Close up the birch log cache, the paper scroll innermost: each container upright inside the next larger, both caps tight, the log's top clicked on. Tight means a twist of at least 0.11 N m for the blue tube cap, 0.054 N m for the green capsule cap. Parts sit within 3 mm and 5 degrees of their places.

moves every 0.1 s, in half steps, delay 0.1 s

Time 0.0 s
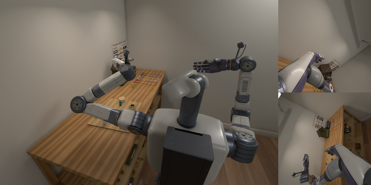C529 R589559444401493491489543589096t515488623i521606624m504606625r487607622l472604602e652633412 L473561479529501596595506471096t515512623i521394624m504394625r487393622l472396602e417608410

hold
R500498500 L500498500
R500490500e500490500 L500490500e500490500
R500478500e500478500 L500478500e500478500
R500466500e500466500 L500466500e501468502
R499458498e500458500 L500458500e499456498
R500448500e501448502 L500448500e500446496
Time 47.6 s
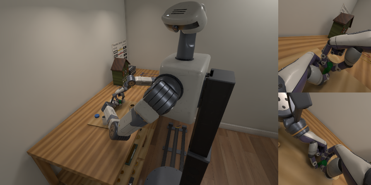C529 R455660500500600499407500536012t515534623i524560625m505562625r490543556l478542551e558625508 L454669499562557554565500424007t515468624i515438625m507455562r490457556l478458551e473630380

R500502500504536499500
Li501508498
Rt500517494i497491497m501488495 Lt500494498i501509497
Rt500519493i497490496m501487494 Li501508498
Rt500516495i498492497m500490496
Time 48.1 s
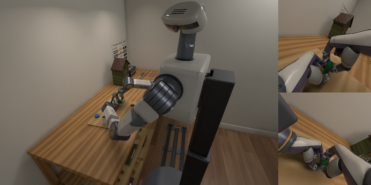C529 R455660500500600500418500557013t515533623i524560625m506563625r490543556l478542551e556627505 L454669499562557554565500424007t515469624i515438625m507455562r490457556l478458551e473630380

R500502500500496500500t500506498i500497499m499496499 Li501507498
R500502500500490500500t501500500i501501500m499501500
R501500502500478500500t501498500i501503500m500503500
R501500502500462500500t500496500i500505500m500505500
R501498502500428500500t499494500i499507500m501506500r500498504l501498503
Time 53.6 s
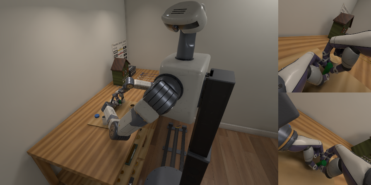C529 R455661499500600500416500554014t516532624i524561625m506561625r490543555l478542550e557631500 L454669499562557554565500424008t515469624i515438625m507455562r490457556l478458551e473630380

R501498502500478500500t499497500i501502500m501503500
R501498502500462500500t499496500i501504500m501505500
R501498502499430498500t499494500i500507500m500507500r499499502l501498502
R501498502499402498500i499506500m500505500r499498506l500498505
R500496504500390500500i499503501r500498505l500499504
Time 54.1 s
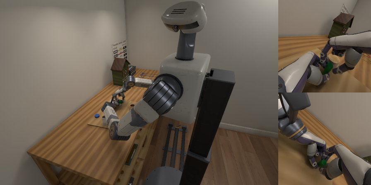C529 R456660500501600500401501511028t515525624i524569625m507569625r490542558l479540553e560624509 L454669499562557554565500424008t515469624i515439625m507455562r490457556l478458551e473630380

R499496503499388503500t500499501r500498504l500499506
R498498501496390501500r500498503
R498498501498390501500r500499503l501500504
R496498501498388501500t500501500
R496498501498382501500r500500502
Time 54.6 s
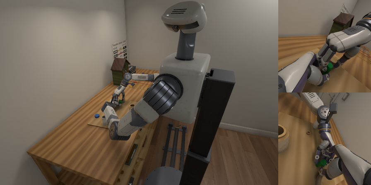C529 R456660500500600501425501433030t515524625i524569626m507569625r490539564l479539559e554614517 L454669499562557554565500424008t515469624i515439625m507455562r490457556l478458551e473630380

R497498499497374499500r500500502
R497498497497372499500r500501501e374444470
R497498497499372498500r500501501
R497498499500374500500
R497498499502372499500
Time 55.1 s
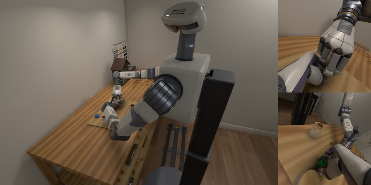C529 R455660500499600500532500405029t515525625i524569626m507569625r490540566l479539560e521601508 L454669499562557554565500424008t515469624i515439625m507455562r490457556l478458551e473630380

R499498498501372497500
R499496498503378497500
R499496496501392497500e455468459
R499498498502416499500e473470484
R501500502502452499500
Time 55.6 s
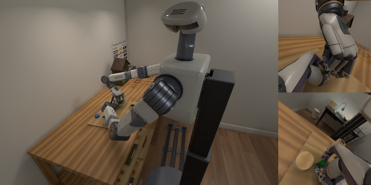C529 R454660500499600499596500470029t515525625i524569626m507569625r490540566l479539560e506592497 L454669499562557554565500424008t515469624i515439625m507455562r490457556l478458551e473630380

hold
R500500500
hold
Rt500505500i500495500m499496500
Rt500506500i500494500m499495500
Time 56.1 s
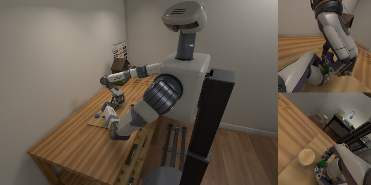C529 R455660500500600500597500478027t515526625i524568626m507568625r490540566l479539560e506591497 L454669499562557554565500424008t515469624i515439625m507455562r490457556l478458551e473630380

R498500501t500506500i500494500m500495500
R498500501500502500500t500505500i500494500m500495500
Rt500505500i500494500m500495500
Rt500504499i499497499m500498499
Rt502516494i498493497m500494496r500500498l500500498
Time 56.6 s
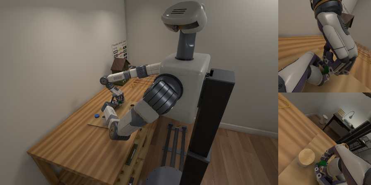C529 R454660500500600500597500477016t515531625i524561626m506563626r490540566l479539560e506591496 L454669499562557554565500424008t515469624i515438625m507455562r490457556l478458551e473630380

Rt503527489i498488495m499488494r500500497
Rt503529488i498486495m499486494l500500497
R500502500500504500500t502520493i498490497m500489496r500500497
R500506500500512500500r500500497l501501498
R500510500500524500500r500500497l501501498
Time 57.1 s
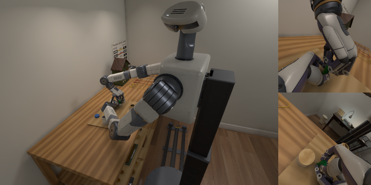C529 R454660500500600500596500474013t515534624i524560625m506564625r490540562l479540556e505591496 L454669499562557554565500424008t515469624i515438625m507455562r490457556l478458551e473630380

R500512500500536500500t502521492i498490496r500500497l501501498
R500516500500562500500t502524490i498488495m499487494l500500498
R501520502500592500500t503527489i498487495m499486494r500501497l500500498
R503520501500610500500t503528488i497487495m499485494l500500498 Li501508498
R503518501500616500500l500501498e581538575 Lt502492498i502510497
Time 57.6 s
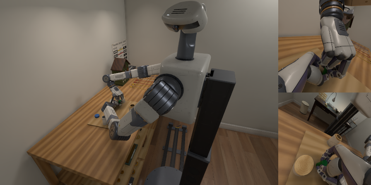C529 R455661500500600501566500425012t517534624i524559625m506563624r491541558l479541553e511595501 L454668499562557554565500424007t514468624i515438625m507455562r490457556l478458551e473630380

R501514502498616501500t501527488r499501499e599540578 Lt502490497i502512496
R501514502498616501500 Lt502488497i502514496
R501512502499618503500 Lt502487496i502516494
R501514502501618502500r500501499 Lt502485496i503518494
R501514504500618500500
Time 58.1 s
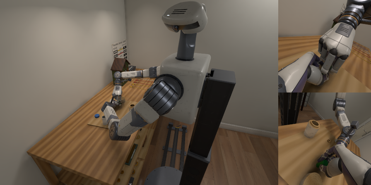C529 R455661500500600501475501403012t515535624i523559624m506564625r490542557l478541552e537604517 L454668499562557554565500424006t514467623i515438625m507455562r490457556l478458551e472630380

R501514504500618500500e607518535
R501514504498614501500e594514525 Lt503487496i503519493
R503514501499608503500i498491496m499482492r500501500e579536501
R503514503500600500500e561552480
R504514505502592499500e543550473
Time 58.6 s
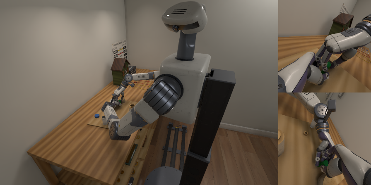C529 R455661499500600499408499461011t513535623i523558624m506565625r490543556l478542551e557611520 L454668499562557553565500424003t516464623i516439625m507455562r490457556l478458551e473630381

R503512509502568499500
R504510511502538499500t505527488i499490497m498484493 Li503515494
hold
hold
Li501512496
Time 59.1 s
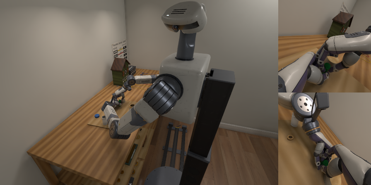C529 R455662498498600499401498489011t513535623i524557624m507565625r490543556l478542551e560615518 L455669500564557552564499423001t516464623i517442624m507455562r490457556l478458551e472629382

R504504516t506526489m498483493 Lt500495498i500506498
R504498516 Lt500501500i500499500
R503496514 Lt500502500i501498500
R501494508t505527488m499482492 L490496491t500504500i501497500
R501468502 L480478480501494502500t499513500i500489500m500501503r500501502l500501502
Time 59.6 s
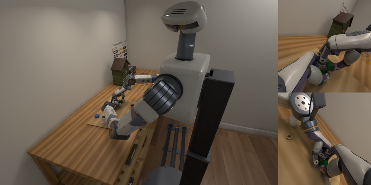C529 R455661499499600500400499491010t517535623i524557624m506564625r490543556l478542551e560615518 L454668499563557553564500424008t516468623i516436625m507455562r490457556l478458551e472630381

R497436491t501523491i497492497m500484493l500500499 L465456464500492500500t498518500i499485500m500501506r500501504
R483416459t500518493i498494498m499486494r500500499 L457440437502486499500t499514501i499486501r500503505l501502505
R472418425t499517494i498495498 L454432415504480499500t500506501i499495501m499500506r500501506l500501504
R463428399t500519493i498493498m500486494 L457440396503478497500m499500506r500500504l500500503e487510385
R459438389t499517494i498494498m501487495 L458448387503478497500m500501505r500499503l500500502e495506382
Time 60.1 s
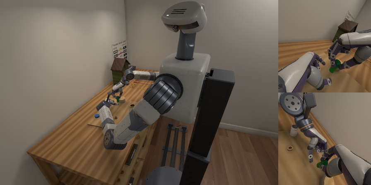C529 R451644488499600500400499491011t517535624i524558625m505564625r490543555l478541550e551613517 L444655483556556561574500433030t515484624i515422625m506456571r490459563l478460556e468631361

R455452384t499518493 L461462382503478497500r500500502e506504383
R454460382 L462472380503478497500l501500501e517502385
R456470380m500487494 L465480376505476496500m500500501r500501501l501500501e524496385
R456478380 L467488376506478498500r500501501
R456494380 L469500375504478499500
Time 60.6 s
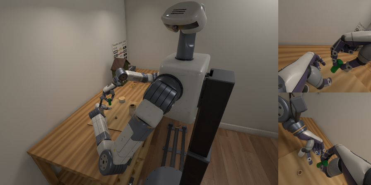C529 R440634459500600500400500491012t516535624i523559625m506564625r490543555l478541550e529614505 L434648454543553573586500449029t515484624i515423626m507457574r490460565l479460558e472631333

R457512388 L470512379504478499500l500501501
R470538419 L478540393503478497500
R484552457t499519492m499486493 L485562418503478497500
R495544487t500521492i499493497m499485493 L498570467502484499500
Rt500521492 L510560511502490499500
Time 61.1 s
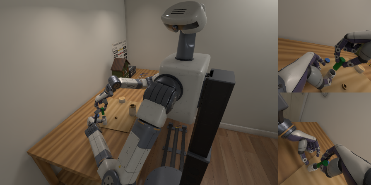C529 R433642441500600500400500491011t515535624i523558625m505564625r490543555l478541550e521617492 L429658431530550581594500465029t515484624i515423626m507457574r490460566l478461559e482629315

L511538524
L505518513500498500500
hold
hold
hold
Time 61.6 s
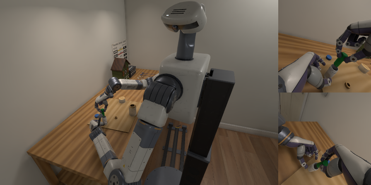C529 R433642441500600500400500491011t515535624i524557624m505564625r490543555l478541550e521617492 L430662434529550582594500467029t515484624i515423626m507457574r490460566l478461559e484632318

hold
R500500500
hold
hold
Rt499521492i499495499m500485493
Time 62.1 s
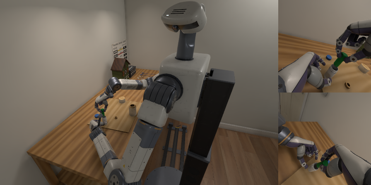C529 R433642441500600500400500491011t515535624i524557624m505564625r490543555l478541550e521617492 L430662435529550582594500467029t515484624i515423626m507457574r490460566l478461559e484632318

hold
L501502502
R502500499499500498500 L506508511
R503500497500500496500 L509514520499500498500
R503500497500500496500t499522491i498494497m500484492 L511518524
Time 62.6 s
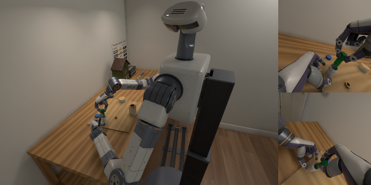C529 R433642441501600500400501491011t515535624i524558625m505564625r490543555l478541550e521617492 L431664436529550582594500467029t515484624i515423626m507457574r490460566l478461559e485633320

R503502497 L508518523
R501508497499500498500t500523491m500483492e499496503 L506514517
R501512497 L505510513
R500510500
hold
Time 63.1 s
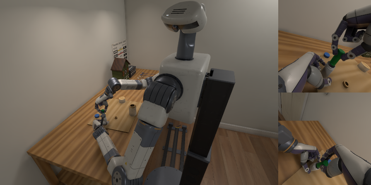C529 R434644441503600500400503491011t514535624i523557624m506564625r490543555l478541550e521617492 L433667440529550582594499467029t515484624i515423626m507457574r490460566l478461559e486636324

hold
Lt500499500i500501500
R500500500502500499500t500521492i499495499 Lt500488500i500512500
R500500500503500501500 Li500512500
R499502498503500501500t500519493i499496499m500484493 Lt500498500i500503500
R500508500 Lt500493498i501507498m500500499r500499499
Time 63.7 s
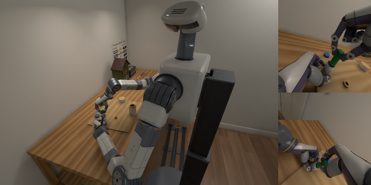C529 R434644441502600501400502491011t514534624i523557625m506564625r490543555l478541550e521617492 L433667440529550582594499467017t515475625i515431626m507457574r490460566l478461559e486636324

R500522500 Lt501484495i502516495m500500497r500500497l501499498
R500534500 Lt502475492i503524492
R500538500 Lm500500497r500500497l501500497
R502534499 Li504523492m500500497r500500497l500500498
R502526499t501521492i499495498m500484492 Lm500500497r500500497l500500498
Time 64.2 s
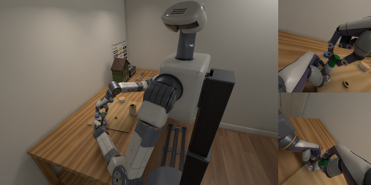C529 R434652441502600501400502491012t514534624i523557625m506564625r490543555l478541550e523619491 L433667440529550582594499467013t515473624i515433625m507456570r490460562l479460556e486636324

R500518500 Lm500500497r500500497l500500498
R498510501
Lt502478493m500500497r500499497l500499498
R501506502
Lm500500497l500499498
hold
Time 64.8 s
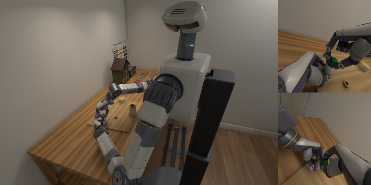C529 R434653440502600501400502491012t514534624i524557624m507564625r490543555l478541550e523620490 L433667440529550582594499467013t515473624i515433625m507456565r490459557l478459552e486636324

Rt500511497i499498500m499492497 Lm500499498r500499499l500499498
Rt500499500i500499500m500499500
Rt500498500i500502500m500502500
Rt500496500i500505500m501504500 Lm500499499r499499499
Rt501490500i501514500m500511500r500499502l500499501
Rt501484500i501522500m500518500r500498506l500499503
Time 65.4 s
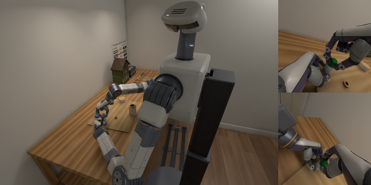C529 R434654441502600501400502491018t514530624i524560624m508567625r490543555l478541550e523620491 L433667440529550582594499467014t515473624i515433625m507455563r490458556l478458551e486636324

Rt501488500i500522500m499516500r500499504l501498506
Ri499509500m499503500r500497504l500500504
Ri499500501m499496500r500499505l500500502
Ri500496501l500500502 L500500500
R495484504500494500500r500501503
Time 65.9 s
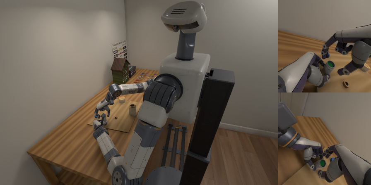C529 R434654441502600501400502491048t515516624i524579625m506579625r490540563l478540556e523620491 L433667440529550582594499467014t515473624i515433625m507455563r490458556l478458551e486636324

R487456511500486500500r500500502
R464456535500472500500l500500502
R436486564498454501500
R419524586498444501500l501499502
R417550588497440503500
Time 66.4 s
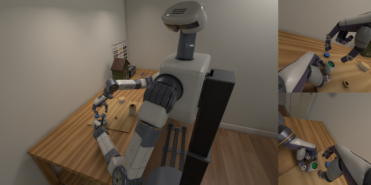C529 R425649449502600502405502468047t515516624i524577625m506578625r490540566l478540559e518611495 L433667440529550582594499467014t515473624i515433625m507455563r490458556l478458551e486636324

R429566573497446503500
R451574552497456503500
R472570527499468503500
R491546510
R497516503
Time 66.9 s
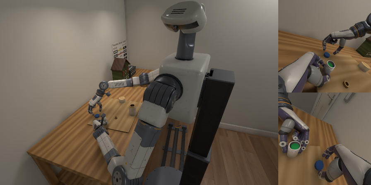C529 R412664462501600500424500436047t515516624i524577625m506578625r490540566l479539560e509607487 L432667440529550582594499467014t515473624i515433625m507455563r490458556l478458551e486636324

R501502502
R501502502500500500500
hold
hold
R501512497
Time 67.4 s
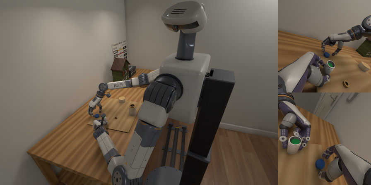C529 R412665463500600500424500435047t515516624i524577625m506578625r490540566l479539560e509607487 L433667440529550582594499467014t515473624i515433625m507455563r490458556l478458551e486636324

R503524497
R503528497
R501520497499500503500
R500512500
hold
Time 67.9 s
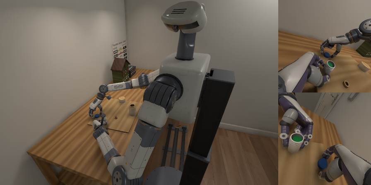C529 R413670462499600500424499435047t515516624i524577625m506578625r490540566l479539560e509609485 L432667440529550582594499467014t515473624i515433625m507455563r490458556l478458551e486636324

hold
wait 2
R500504500501500497500
hold
hold
R500504500500500500500
